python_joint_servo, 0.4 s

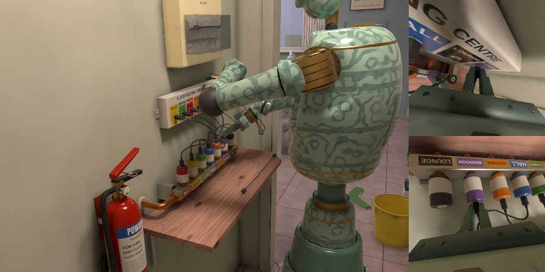R joints 35 42 -65 122 22 -70 76, 466 -112 160, 75 30 -59, -37 93 0, 12. L joints 74 9 -76 100 57 -79 -53, 501 -129 319, 59 -52 -62, 0 -77 64, 12. Torso joints 427. Base. Camera -127 1197 615, 45 -84 -31, -89 -46 -4
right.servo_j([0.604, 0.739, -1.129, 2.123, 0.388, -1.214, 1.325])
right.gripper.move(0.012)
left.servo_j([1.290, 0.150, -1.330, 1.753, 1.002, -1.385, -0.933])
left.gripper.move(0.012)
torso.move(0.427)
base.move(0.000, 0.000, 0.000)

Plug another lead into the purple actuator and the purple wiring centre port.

right.servo_j([0.600, 0.738, -1.130, 2.125, 0.384, -1.214, 1.327])
right.gripper.move(0.025)
left.servo_j([1.290, 0.147, -1.330, 1.749, 1.000, -1.390, -0.926])
left.gripper.move(0.024)
